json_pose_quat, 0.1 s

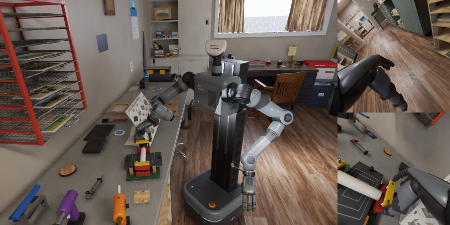R 565 -102 887, 3 -2 -100, 78 -62 3, 50, tips 16 2 124, 28 92 126, 6 45 64, -14 42 57. L 240 436 634, 0 0 -100, -71 -70 0, 96, tips 17 13 122, 29 -106 123, 6 -107 125, -18 -107 121. Base. Camera 1055 927 1568, -51 -76 -41, -82 57 -4
{"right": {"position": [0.565, -0.102, 0.887], "rotation": [0.014, 0.900, 0.435, 0.010], "gripper": 0.050, "thumb": [0.016, 0.002, 0.124], "index": [0.028, 0.092, 0.126], "middle": [0.006, 0.045, 0.064], "ring": [-0.014, 0.042, 0.057]}, "left": {"position": [0.240, 0.436, 0.634], "rotation": [0.003, 0.923, -0.385, 0.000], "gripper": 0.096, "thumb": [0.017, 0.013, 0.122], "index": [0.029, -0.106, 0.123], "middle": [0.006, -0.107, 0.125], "ring": [-0.018, -0.107, 0.121]}, "base": [0.000, 0.000, 0.000]}

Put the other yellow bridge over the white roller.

{"right": {"position": [0.565, -0.102, 0.884], "rotation": [0.008, 0.898, 0.438, 0.022], "gripper": 0.035, "thumb": [0.019, 0.016, 0.125], "index": [0.027, 0.078, 0.127], "ring": [-0.013, 0.042, 0.057]}, "left": {"position": [0.240, 0.435, 0.634]}}
